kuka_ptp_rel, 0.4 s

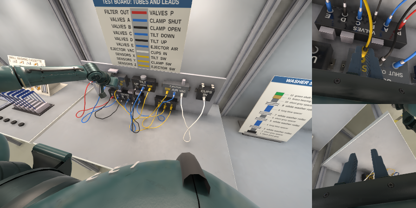R joints 120 118 -100 122 106 -98 -52, 261 -437 281, 19 34 -92, -88 47 -1, 28. L joints 104 69 -119 99 68 -43 42, 562 394 199, 59 0 -81, 0 100 0, 11. Torso joints 497. Base. Head 15 45. Camera 108 21 588, 68 18 -71, 26 -97 0

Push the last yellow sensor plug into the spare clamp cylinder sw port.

R: PTP_REL {A1 -0.02, A2 -0.11, A3 -0.06, A4 -0.05, A5 -0.01, A6 0.06, A7 0.04}
L: PTP_REL {A1 -1.44, A2 -3.20, A3 0.87, A4 -4.73, A5 1.61, A6 1.43, A7 -1.22}
L: GRIP(0.0)
